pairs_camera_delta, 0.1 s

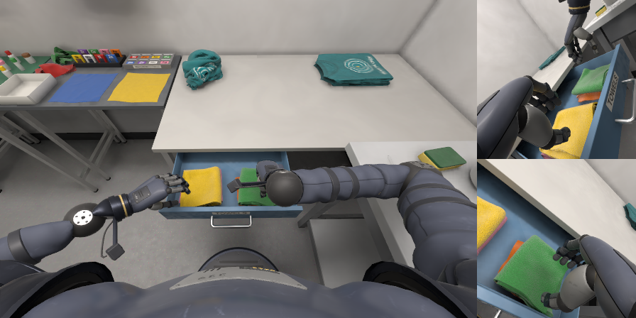R 75 83 575, -1 56 83, -1 -83 56, 57, tips 14 11 124, 21 83 126, 4 83 125, -13 83 122, -28 85 110. L -180 116 541, 41 23 88, -69 71 14, 39, tips 15 -20 125, 21 -74 125, 4 -74 125, -13 -75 122, -27 -77 109. Base. Head 0 56. Camera 1375, 0 -56 -83

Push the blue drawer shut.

R: position x=+0 y=+0 z=+0 grip=+1 thumb thumb_x=+0 thumb_y=+0 thumb_z=+0 index index_x=+0 index_y=+0 index_z=+0 middle middle_x=+0 middle_y=+0 middle_z=+0 ring ring_x=+0 ring_y=+0 ring_z=+0 little little_x=+0 little_y=+0 little_z=+0 | L: position x=-3 y=+6 z=-2 rotation rx=+0.5 ry=+0.8 rz=-0.6 grip=-1 thumb thumb_x=+0 thumb_y=+0 thumb_z=+0 index index_x=+0 index_y=+0 index_z=+0 middle middle_x=+0 middle_y=+0 middle_z=+0 ring ring_x=+0 ring_y=+0 ring_z=+0 little little_x=+0 little_y=+0 little_z=+0 | base forward=+0 left=+0 turn_left=+0.0
